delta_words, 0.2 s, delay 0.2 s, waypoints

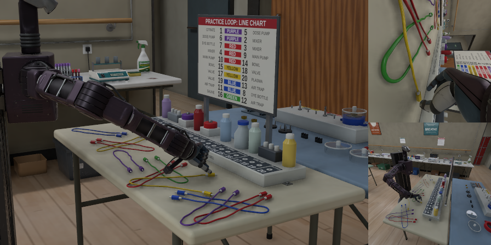R 72 495 1507, 70 68 20, -17 -12 98, 13, tips 12 21 105, 13 57 105, 5 37 62, -8 34 56, -18 33 50. Base. Camera 526, 0 22 97, 100 0 0

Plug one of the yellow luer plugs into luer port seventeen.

R right 6 down 22 away 2 tipaway 0 open 1t501500500i500501500m500500500r500500500l501500500 B500500500
